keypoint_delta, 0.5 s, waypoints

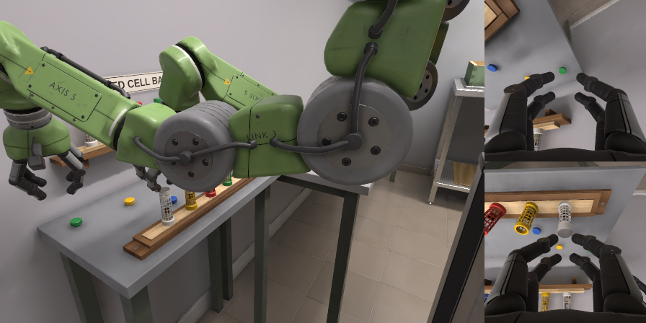R -180 261 550, -37 90 24, -54 0 -84, 20, tips 18 -18 146, 18 18 147, -18 15 147, -18 -14 147. L -367 251 501, -16 94 31, -89 0 -46, 33, tips 18 24 147, 18 -24 147, -18 -25 147, -18 24 147. Base. Camera 1191, 0 38 92, 100 1 0

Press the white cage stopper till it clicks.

R500500500490500484510500515t500509500i500489500m500491499r500509500 L500500500496500498504500502t500500500i500500500m500500500r500500500 B500500500
